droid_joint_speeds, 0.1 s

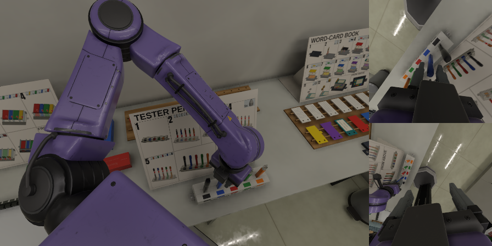R joints 170 39 42 112 -1 -107 80, 380 -188 416, 0 0 -100, 0 -100 0, 94. L joints 118 26 59 130 -60 -72 -75, 327 55 132, 0 0 -100, 15 99 0, 32. Torso joints 765. Base. Head 36 54. Camera 110 43 671, 47 35 -81, 59 -81 0

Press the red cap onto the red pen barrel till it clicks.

[0.00, 0.00, 0.00, 0.00, 0.00, 0.00, 0.00, 0.00, 0.00, 0.00, 0.00, 0.00, 0.00, 0.00, 0.00, 0.66, 0.000, 0.000, 0.000, 0.00, 0.00, 0.00]
